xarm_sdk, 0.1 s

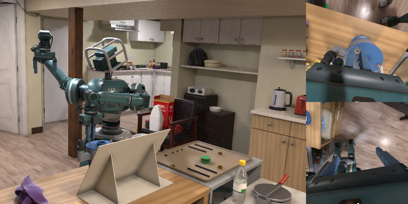R 297 -292 467, 0 0 -100, 0 -100 0, 110. L 571 111 191, 1 -1 -100, -86 52 -1, 16. Base. Camera 1947 684 652, -97 -19 -18, -20 98 5
right.set_servo_cartesian([296.7, -292.0, 467.1, -180.0, 0.0, 0.0])
right.set_gripper_position(850)
left.set_servo_cartesian([570.8, 110.7, 190.6, -179.4, -0.2, -121.1])
left.set_gripper_position(127)
base.move(0.0, 0.0, 0.0)

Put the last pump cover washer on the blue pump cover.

left.set_servo_cartesian([570.6, 111.1, 185.7, -179.4, -0.2, -121.1])
left.set_gripper_position(81)
